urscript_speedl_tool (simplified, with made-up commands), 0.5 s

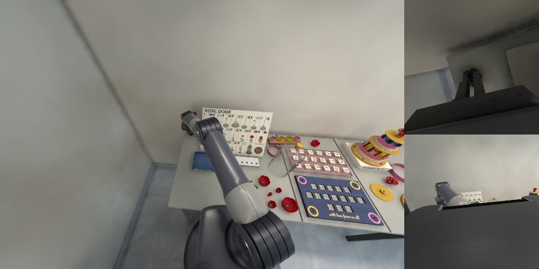R -81 805 690, 3 96 29, 99 0 -10, 11. Base. Head 6 50. Camera 824, 0 77 64, 100 0 0

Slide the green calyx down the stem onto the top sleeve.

speedl(in_tool([-0.036, -0.015, -0.140, 0.00, 0.00, 0.00]), a=5)
rq_move(234)
set_base([0.000, 0.000, 0.000])
set_head([0.00, 0.00])
